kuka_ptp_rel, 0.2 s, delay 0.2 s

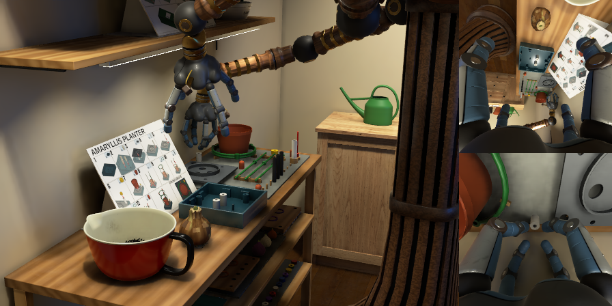R joints 19 66 -90 60 65 -72 -9, 840 -82 89, 12 2 -99, 59 80 9, 42, tips 0 -31 179, 31 0 179, 0 31 179, -31 0 179. L joints 107 119 -110 119 136 -54 -130, 405 560 399, 13 -37 -92, 46 85 -28, 195, tips 0 110 179, 110 0 179, 0 -110 179, -110 0 179. Torso joints 494. Base. Camera -483 1939 775, 48 -83 -29, -86 -50 0

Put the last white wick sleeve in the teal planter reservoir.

R: PTP_REL {A1 -0.46, A2 -0.62, A3 0.02, A4 -1.06, A5 -0.30, A6 0.68, A7 -0.40}
L: PTP_REL {A1 -0.08, A2 0.01, A3 -0.01, A4 -0.03, A5 0.00, A6 0.00, A7 0.06}
